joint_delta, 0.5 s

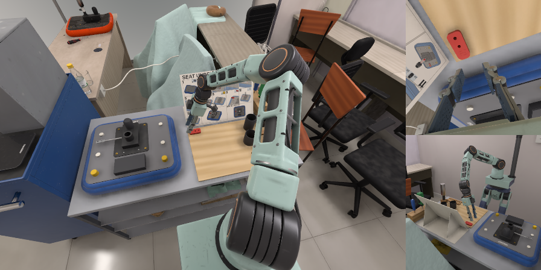R joints 33 66 46 85 -31 44 -70, 603 50 87, 3 34 -94, -100 10 0, 43. Torso joints 391. Base. Camera -6 117 771, 61 -14 -78, -23 -97 0

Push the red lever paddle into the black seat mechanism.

R529571516407497564375500 B500500500
